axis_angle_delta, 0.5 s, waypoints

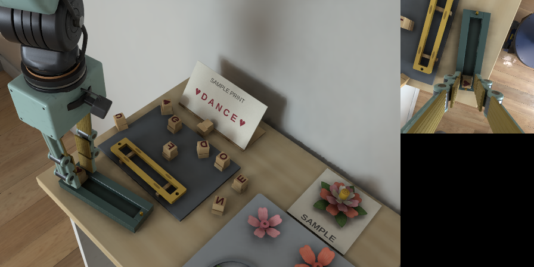R 568 356 53, 0 0 -100, -98 -21 0, 32. Camera 343 -109 727, 51 41 -76, 68 -73 7

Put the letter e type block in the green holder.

position: 1.7 -1.8 3.5; rotation: -0.05 -0.02 1.00 5.9; gripper: 3.5
